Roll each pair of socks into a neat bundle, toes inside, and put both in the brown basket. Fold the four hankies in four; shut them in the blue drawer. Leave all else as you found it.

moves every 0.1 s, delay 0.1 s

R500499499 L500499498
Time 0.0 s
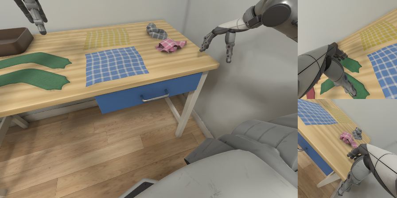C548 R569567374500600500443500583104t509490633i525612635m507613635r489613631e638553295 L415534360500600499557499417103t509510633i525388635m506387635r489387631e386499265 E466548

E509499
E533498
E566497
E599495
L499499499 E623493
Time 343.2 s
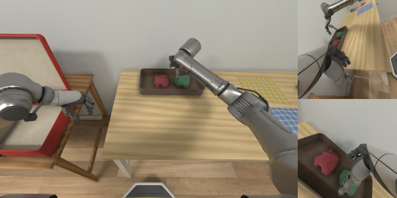C550 R536627415500600499488501599104t509490633i525608636m507612636r489613632e586595318 L428616325500600500417500444036t514476635i525423636m506423635r488423631e351587247 E500550

R477510510501504500500
R478513509501504500500
R478515508501503500500
R480516508501503500500
R485514506501503500500
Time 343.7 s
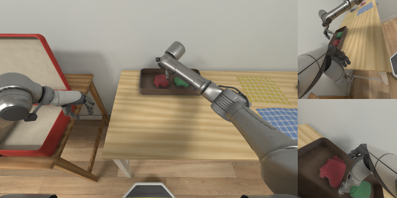C550 R523635421500600499495501600104t509490633i525608636m507612636r489613632e572595322 L428616325500600500417500444036t514476635i525423636m506423635r488423631e351587247 E500550

R490510504
R495504502
hold
hold
hold
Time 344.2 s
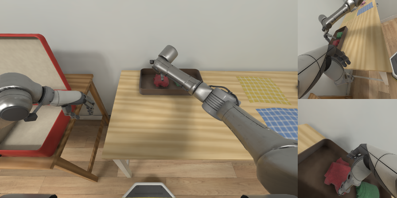C550 R519639423500600500497500600104t509490633i525608636m507612636r489613632e568596322 L428616325500600500417500444036t514476635i525423636m506423635r488423631e351587247 E500550

hold
hold
R502499498
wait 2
R501498499
hold
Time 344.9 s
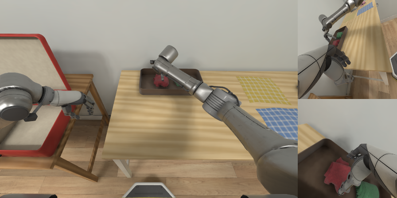C550 R519639423500600500497500600104t509490633i525608636m507612636r489613632e568596322 L428616325500600500417500444036t514476635i525423636m506423635r488423631e351587247 E500550

R501500499
R502502499
R502505500
R503507500500499501500
R503508500
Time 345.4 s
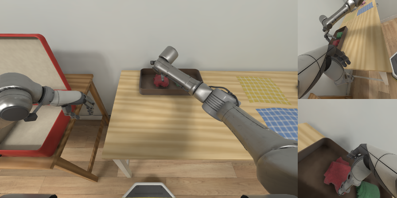C550 R520641423500600500496500600104t509490633i525608636m507612636r489613632e568596322 L428616325500600500417500444036t514476635i525423636m506423635r488423631e351587247 E500550

R503509500500499500500e498498501
R502509500
R503508500500499500500
R501509499
R501509498
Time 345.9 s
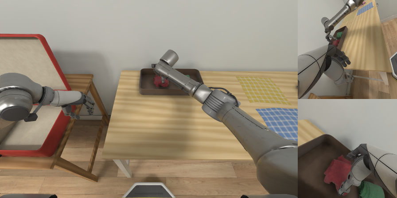C550 R521647424500600500494500600104t509490633i525608636m507612636r489613632e567597321 L428617325500600500417500444036t514476635i525423636m506423635r488423631e351587247 E500550

R501509498
R501509499
R501509499
R501509498
R501509498
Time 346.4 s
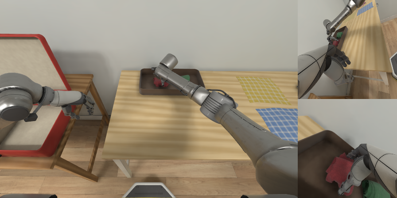C550 R521652424500600500495500600104t509490633i525608636m507612636r489613632e566599320 L428617325500600500417500444036t514476635i525423636m506423635r488423631e351587247 E500550

R501509499
R501508499
R501506499
hold
Rm500501500
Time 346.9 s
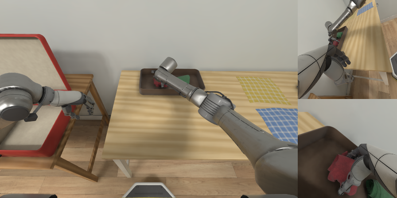C550 R521656424500600500494500600104t509490633i525608636m507612636r489613632e564600320 L428616325500600500417500444036t514476635i525423636m506423635r488423631e351587247 E500550

Ri500506498
R501501499i500507498
Ri500507498
Ri500506498
Ri500502499
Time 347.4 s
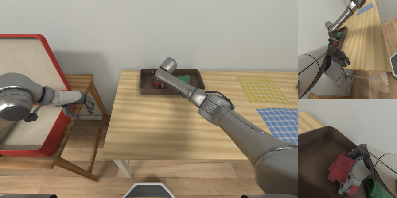C550 R521656424500600500495500600104t509490633i525615634m507612635r489613632e564600320 L428617325500600500417500444036t514476635i525423636m506423635r488423631e351587248 E500550

Ri500498501
Rt501504501i500495502m500498500r500498500
R501500498t501508501i500492502m500494500r500495500
Rt502510501i500489501m500491500r500491500
Rt502511500i500490500m500488500r500490500
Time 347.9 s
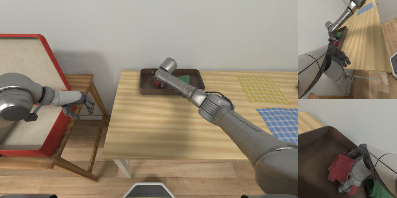C550 R521656424500600500494499600094t510497634i525607636m507609635r489608632e564600320 L428617325500600500417500444036t514476635i525423636m506423635r488423631e351587247 E500550

Rt502510500m500488500r500489500
Rt502509500i500493499m500488500r500489500
Rt502510500i500492500m500488500r500489500
Rt502511500i500490500m500488500r500489500
Rt502510500i500489500m500488500r500489500
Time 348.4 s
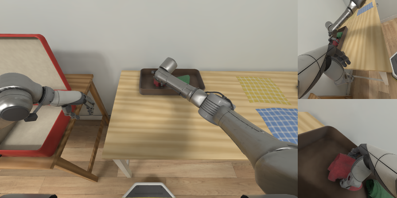C550 R521656424500600500494500600065t512512634i525594635m507593635r489590632e564600320 L428617325500600500417500444036t514476635i525423636m506423635r488423631e351587247 E500550

Rt502510500i500488500m500488500r500489500
Rt501509500i500488500m500488500r500489500
R501500498t501509500i500488500m500488500r500489500
Rt502509500i500488500m500488500r500494499
Rt500503500i500496500m500496500
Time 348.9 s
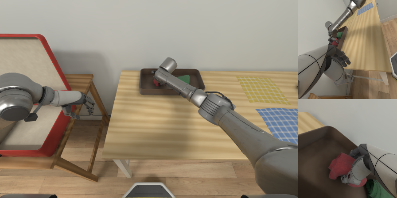C550 R521656424500600500494500600038t514523634i525577636m507577635r489575632e564600320 L428617325500600500417500444036t514476635i525423636m506423635r488423631e351587247 E500550

Rt500506498i500496499m499498499r500497500
Rt501513497i499493498m499496499r500495500
Rt501516497i499491498
Rt501513497
R501499497t500509498i500494499m500496499r500498500
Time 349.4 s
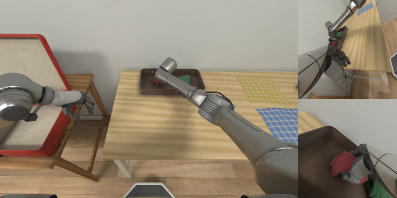C550 R521656424500600500494500600022t516534633i524571634m506574635r489571631e564600320 L428617325500600500417500444036t514476635i525423636m506423635r488423631e351587247 E500550

Rt500508498r500497500
R501500498t500507498i500495499m500496499
R501500498t500508498i500495499m500496500r500497500
Rt500508498
R501500497t500508499i499495499
Rt500508498i499494499m500496499r500497499
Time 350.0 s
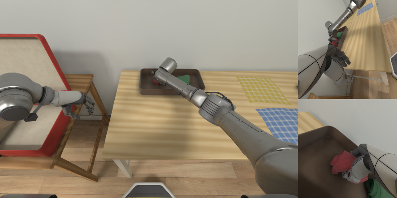C550 R521656423500600500494500600019t516535632i525569635m506571635r489569632e565600319 L428616325500600500417500444036t514476635i525423636m506423635r488423631e351587247 E500550

Rt500509498
R501500498t500507498m500496499r500497500
R501500497t500506499i500495499r500497500
Rt500504499i500497499
Rt500502500i500498500m500498500
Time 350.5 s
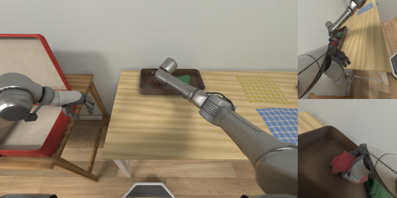C550 R521656423500600500495500600019t516534633i525569635m506570635r489567632e565601319 L428616325500600500417500444036t514476635i525423636m506423635r488423631e351587247 E500550

R501500498t500501500
R501500497t500501500i500499500r500498499
Rt500501500r500497499
Rt500501500
R501500497t500501500
Ri500499500m500499500
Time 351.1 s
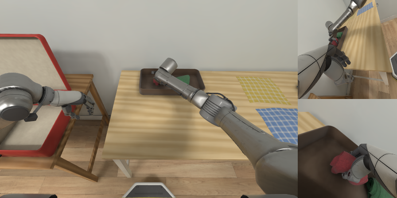C550 R521656422500600500495500600022t515531634i525569635m506570635r489565631e566601319 L428617325500600500417500444036t514476635i525423636m506423635r488423631e351587247 E500550

Rt500501500
hold
R501500497
hold
hold
R500500498
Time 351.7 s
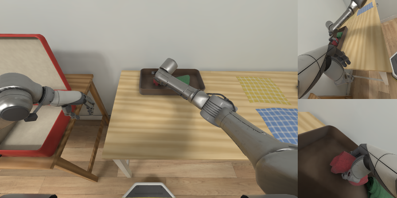C550 R521656422500600500495500600023t515530635i525569636m507570635r489565631e566602319 L428617325500600500417500444036t514476635i525423636m506423635r488423631e351587247 E500550

R500500497
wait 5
R501499499t500501500i500499500r500499500
R501498499t499493500i500508501m500508501r500509501
R501497498t497482500i500520501m500520501r500521501
R500496498t496477499i500525499r500526500
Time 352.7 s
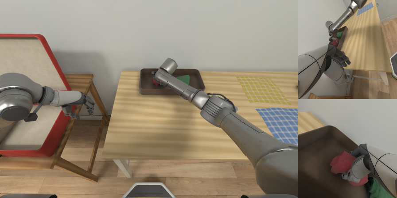C550 R521656421500600500495500600031t515526635i525574636m507574636r489570632e567602318 L428617325500600500417500444036t514476635i525423636m506423635r488423631e351587247 E500550

R500496499t497481499i500519499m500520499
R501496500t498490499m500511499r500513499
R501497499
Rm500501500
hold
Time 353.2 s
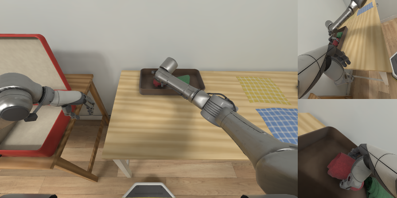C550 R521655421500600500495500600076t511505634i525597636m507597635r489597632e567601319 L428616325500600500417500444036t514476635i525423636m506423635r488423631e351587247 E500550

Rt500501500
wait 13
R501494499
R501489499
R501483499500499500500
R501479499
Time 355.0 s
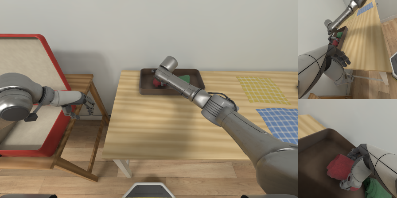C550 R521651421500600500494500600075t511505634i525597636m507597635r489597632e568600319 L428617325500600500417500444036t514476635i525423636m506423635r488423631e351587247 E500550

R501477499
R501477498
R501477498e504490506
R502478499500499500500e505489506
R507480497500498500500
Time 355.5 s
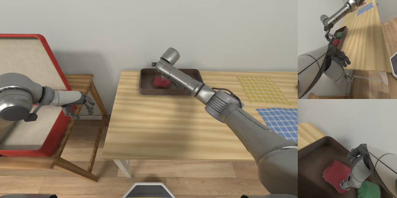C550 R521639421500600500493500600075t511505634i525597636m507597635r489597632e572596321 L428616325500600500417500444036t514476635i525423636m506423635r488423631e351587247 E500550

R511482493500497500500
R516485491500497500500
R518488490
R519490489499498500500
R518491489499497500500
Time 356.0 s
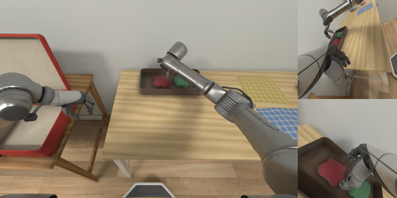C550 R528631417500600500489500599075t511505634i525597636m507597635r489597632e582596319 L428616325500600500417500444036t514476635i525423636m506423635r488423631e351587247 E500550

R518493489
R519493489500498500500
R520492489500498500500
R520493489500498500500
R519493489500498500500
